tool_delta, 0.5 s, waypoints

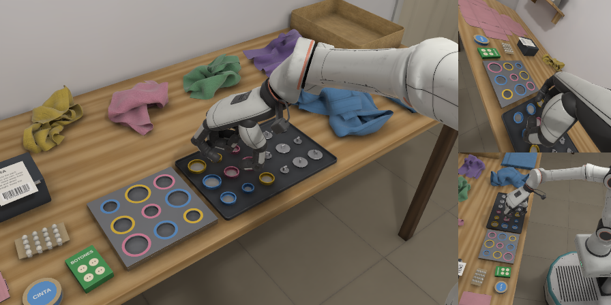R 11 636 699, 0 100 0, -93 0 36, 25, tips 24 34 155, 24 99 156, 9 62 106, -14 57 94, -30 56 85. Camera 1529, 1 65 76, 100 -2 0

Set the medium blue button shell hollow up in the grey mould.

R501500583500500500499t500500500i500500500m500500500r500500500l500500500
